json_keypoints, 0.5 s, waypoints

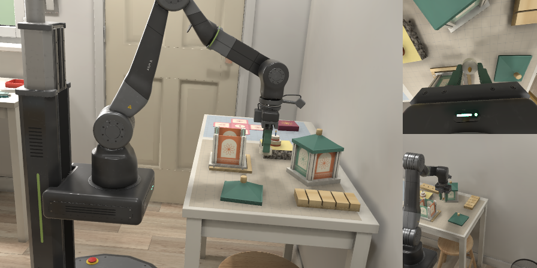R 528 2 97, 0 0 -100, -2 -100 0, 36. Base. Camera 377 -1236 517, -4 95 -30, 100 6 6
{"arm": {"points": [527.7, 1.9, 217.5, 528.8, 30.3, 97.6, 527.6, -25.5, 97.3]}, "base": [0.0, 0.0, 0.000]}

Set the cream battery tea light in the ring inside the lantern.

{"arm": {"points": [451.4, 60.7, 275.4, 452.1, 86.7, 155.6, 451.0, 35.7, 155.3]}}
